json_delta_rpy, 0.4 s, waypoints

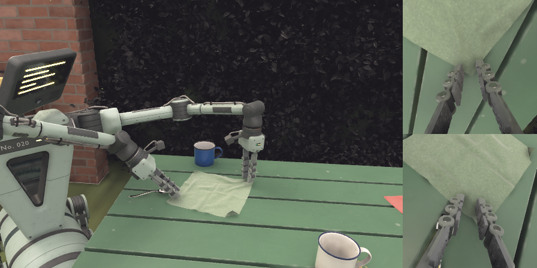R 410 352 28, 33 58 -75, 87 -50 -1, 22. L 498 609 35, -1 -1 -100, -97 23 1, 22. Camera 1118 -103 553, -73 58 -36, 62 78 1

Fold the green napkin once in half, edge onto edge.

{"right": {"position": {"x": -0.8, "y": 0.2, "z": -8.2}}, "left": {"position": {"x": 0.3, "y": 0.2, "z": -15.9}, "rotation": {"roll": 0.1, "pitch": -0.1, "yaw": 0.0}}}
